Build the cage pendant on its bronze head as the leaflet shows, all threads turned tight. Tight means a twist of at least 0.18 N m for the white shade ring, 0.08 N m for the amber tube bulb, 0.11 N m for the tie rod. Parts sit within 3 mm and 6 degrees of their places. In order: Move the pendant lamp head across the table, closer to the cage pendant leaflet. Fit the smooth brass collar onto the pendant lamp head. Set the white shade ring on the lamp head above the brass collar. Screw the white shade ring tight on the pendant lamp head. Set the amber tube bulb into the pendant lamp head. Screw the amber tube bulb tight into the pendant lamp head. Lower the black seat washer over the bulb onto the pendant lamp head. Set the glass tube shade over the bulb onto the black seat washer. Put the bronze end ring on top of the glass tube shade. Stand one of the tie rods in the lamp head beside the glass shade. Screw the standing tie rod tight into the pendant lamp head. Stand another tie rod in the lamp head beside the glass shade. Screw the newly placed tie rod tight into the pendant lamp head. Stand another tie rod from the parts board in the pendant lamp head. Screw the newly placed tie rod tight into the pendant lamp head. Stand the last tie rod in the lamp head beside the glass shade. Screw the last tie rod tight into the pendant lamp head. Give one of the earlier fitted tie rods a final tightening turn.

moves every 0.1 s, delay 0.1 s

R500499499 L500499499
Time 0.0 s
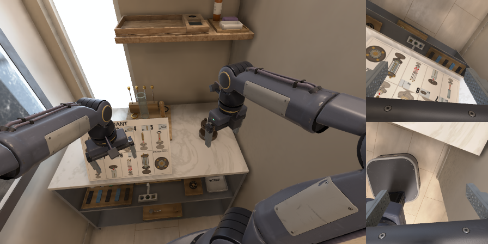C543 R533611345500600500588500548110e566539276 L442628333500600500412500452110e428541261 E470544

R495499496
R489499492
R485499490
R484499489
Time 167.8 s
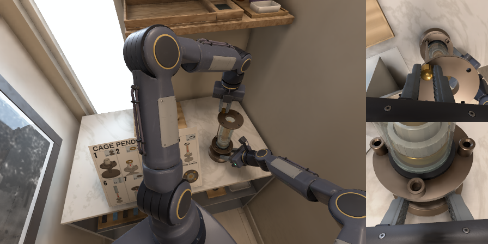C550 R553694359453570554575500566050e595605267 L542630373500600500593500464017e484542329 E554550

L500499498500520500497
hold
L500499498500500500497
L500499498500500500497
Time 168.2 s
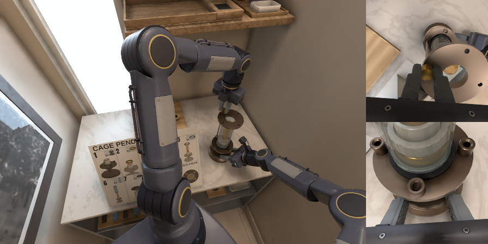C550 R553694359453570554575500566050e595605267 L542630373500600501572500431017e482543331 E554550

L500499498500500500497
L500499498500499500497
L500499498500499500497
hold
hold
L500499498500500500510
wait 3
L500500499500499500500
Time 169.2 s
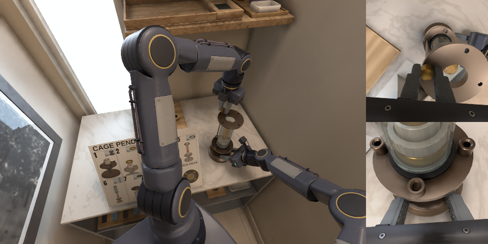C550 R553694359453570554575500566050e595605267 L542630373500600500572500431025e482543331 E554550

L499500500
L499500500500487500500
L499499499500465500500
L500499499500450500500
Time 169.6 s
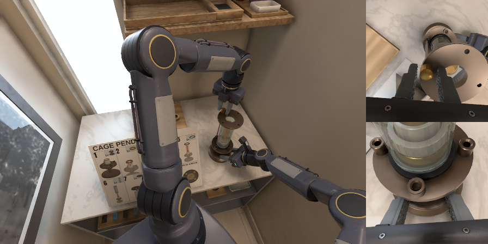C550 R553694359453570554575500566050e595605267 L542630373500600500578500437027e482543331 E554550

L500499499500445500500
L500499499500445500500
L500499499500446500500
L500500499500446500500
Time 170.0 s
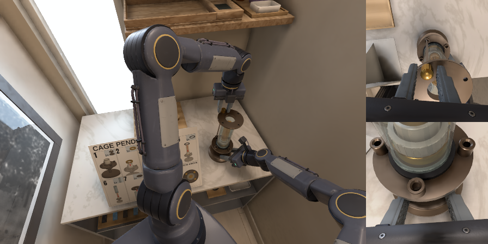C550 R553694359453570554575500566050e595605267 L542630373500600500599500512027e484542329 E554550

L500500499500445500500
L500499499500445500500
L500499499500445500500
L500499499500445500500
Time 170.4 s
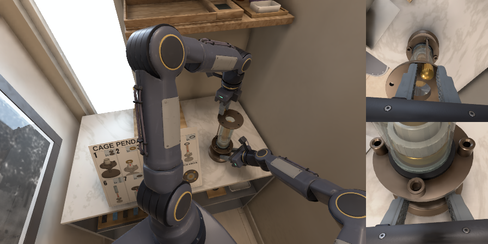C550 R553694359453570554575500566050e595605267 L542630373500600500550500587027e487541327 E554550

L500499499500445500500
L499499499500445500500
L499499499500445500500
L500499499500446500500
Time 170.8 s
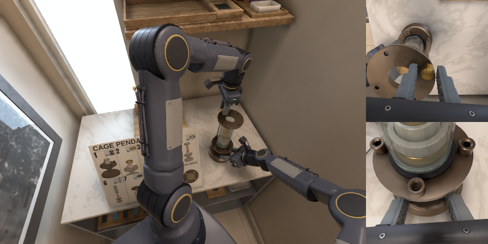C550 R553694359453570554575500566050e595605267 L542630373500600500479500598027e488540326 E554550

L500500499500445500500
L500500499500444500500
L500499499500445500500
L500499499500445500500
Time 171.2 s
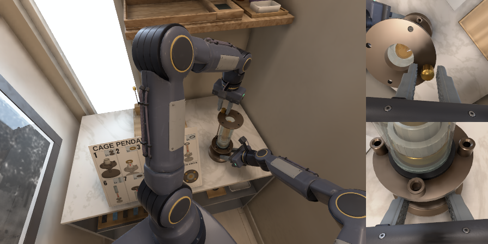C550 R553694359453570554575500566050e595605267 L542630373500600500409500541027e491539324 E554550

L500500499500445500500
L500500499500444500500
L500499499501444500500
L500499499501445500500
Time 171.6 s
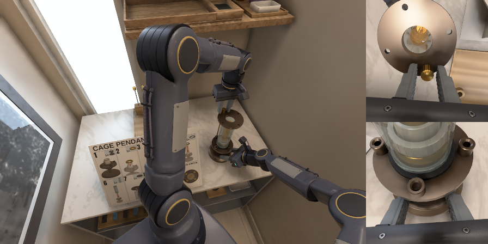C550 R553694359453570554575500566050e595605267 L542630373500600500405500470027e492538322 E554550

L499499499500445499500
L499500500500457499497
L500500499500479500497
L500499499500495500497
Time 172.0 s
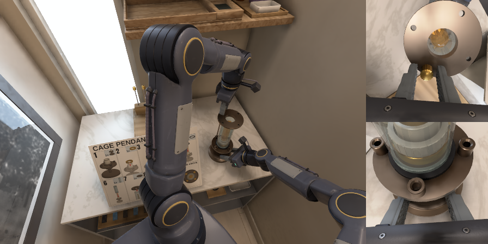C550 R553694359453570554575500566050e595605267 L542630373500600500452500412027e494538320 E554550

L500499499500500500497
L499499499500501500497
hold
L500499499500500500497
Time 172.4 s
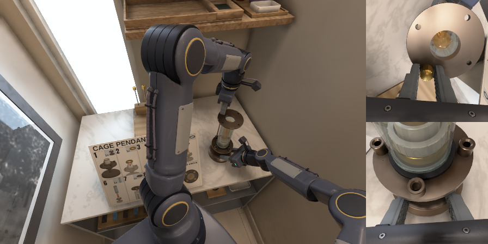C550 R553694359453570554575500566050e595605267 L542630373500600500456500410021e494538320 E554550

hold
L500500499500500500497
hold
L500500499500500500497
L500500499500500500497
L500500499500512500497
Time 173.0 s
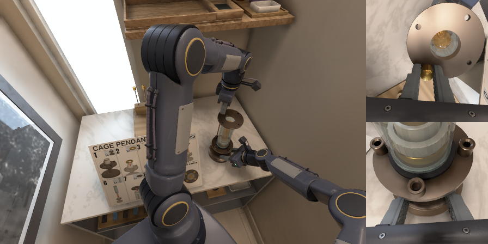C550 R553694359453570554575500566050e595605267 L542630373500600500456500410017e495538320 E554550

L500500499500535500497
L499500499500550500497
L500500499500554500497
L500500499500555500497
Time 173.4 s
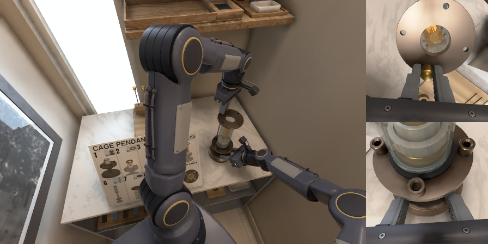C550 R553694359453570554575500566050e595605267 L542630373500600500416500446017e493538322 E554550

L500500499500556500500
L500500499500555500500
L500500499500556500497
L500500499500555500500
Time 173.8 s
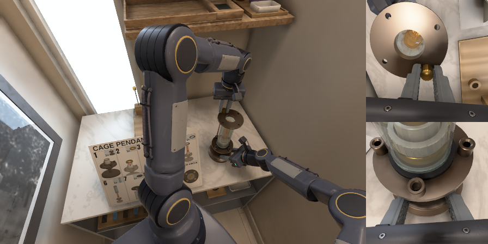C550 R553694359453570554575500566050e595605267 L542630373500600500404500527017e491539324 E554550

L501500499500555500500
L501500499500554500500
L501500499500556499500
L501500499500555499500
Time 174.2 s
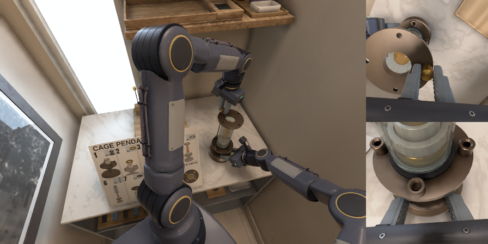C550 R553694359453570554575500566050e595605267 L542630373500600500455500589017e489540325 E554550

L501500499501555500500
L501500499501555500500
L501500499500555500500
L501500498500556500500
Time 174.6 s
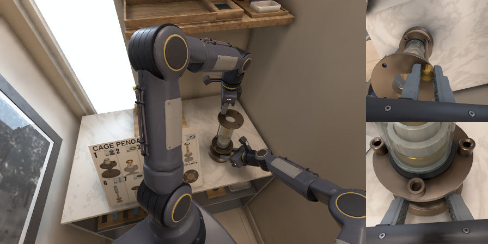C550 R553694359453570554575500566050e595605267 L542630373500600500536500593017e487540327 E554550

L501500498500555500500
L501500498500555500500
L501500498500556500500e493504506
L501500498500555500497
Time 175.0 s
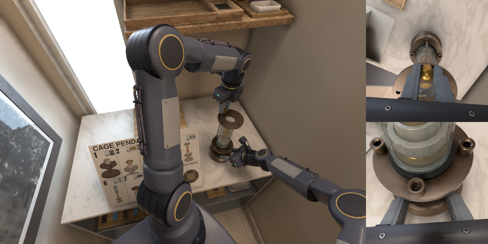C550 R553694359453570554575500566050e595605267 L542630373500600500589500545017e486541328 E554550

L500500498500556500497
L500499498500556500500
L500499498500554500500
L500499498500543500497
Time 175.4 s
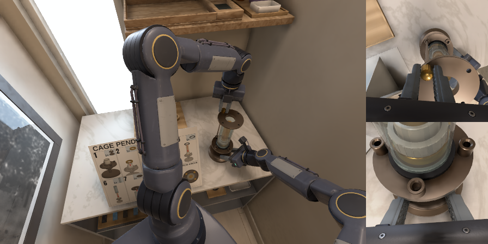C550 R553694359453570554575500566050e595605267 L542630373500600501589500455017e483543330 E554550

L500499498500521500497
L500499498500505500497
hold
L500499498500500500497
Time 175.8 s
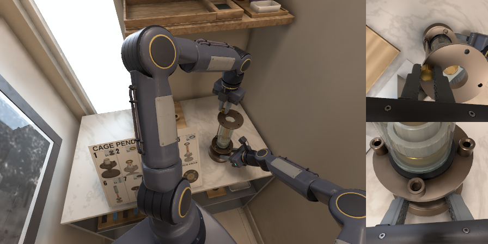C550 R553694359453570554575500566050e595605267 L542630373500600501573500431017e482543331 E554550

L500499498500500500497
hold
hold
L500499498500499500512
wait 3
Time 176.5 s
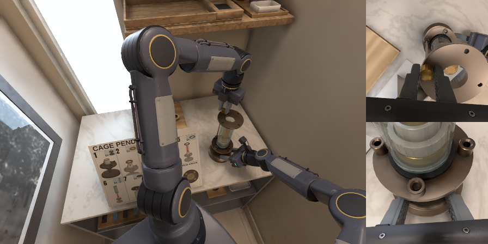C550 R553694359453570554575500566050e595605267 L542630373500600501572500431027e482543331 E554550

L499494499
L499483499
L496469500501498499500
L490457500502495499500
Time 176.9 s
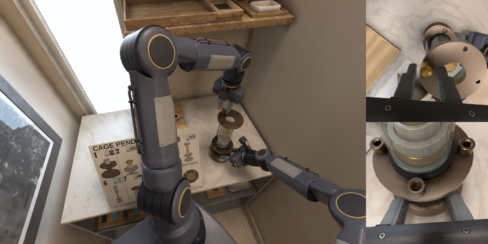C550 R553694359453570554575500566050e595605267 L542627373500600501573500431029e482542329 E554550

L477464501506488497503
L461483504511480495500
L450502508514475494500
L449513511515475495500
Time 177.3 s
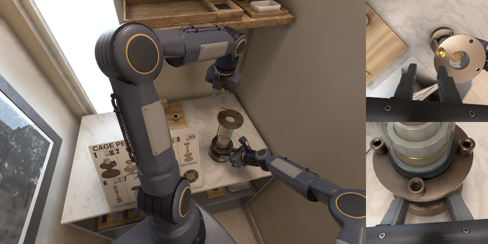C550 R553694359453570554575500566050e595605267 L532614374504599511584502446029e474536316 E554550

L449518516515475496500
L451519521515477497500
L451519527514477498500
L453517532514479499500
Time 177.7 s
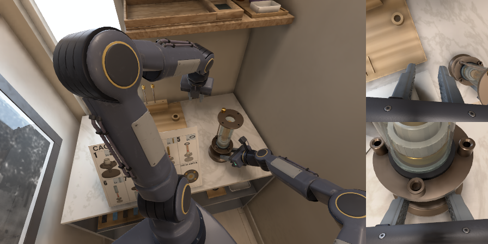C550 R553694359453570554575500566050e595605267 L510621382503594534598504481032e469533304 E554550

L456515536513480500500
L458514540512481501500
L460513543512482501500
L462512544511483501500
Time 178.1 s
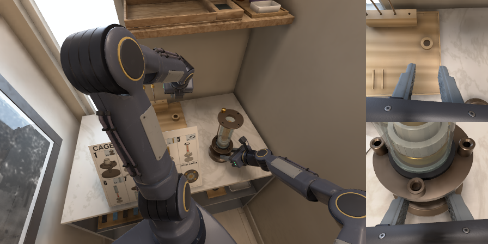C550 R553694359453570554575500566050e595605267 L491628398491586550599503512032e470534309 E554550

L462512546511484502500
L464511546511485503500
L465512546510485503500e504522540
L465514545509486504500
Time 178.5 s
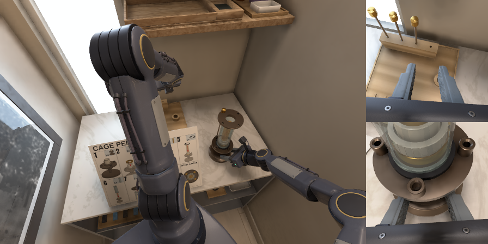C550 R553694359453570554575500566050e596605267 L475634418476577559593501536032e473540324 E554550

L469516540508489503500
L480515529505494502500
L488511518
L495505507501499501500
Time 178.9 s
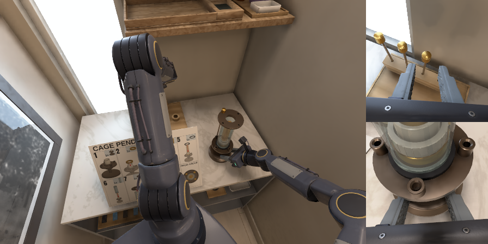C550 R553694359453570554575500566050e596605267 L463641435464570561586500551032e474550338 E554550

L499500501
hold
hold
hold
hold
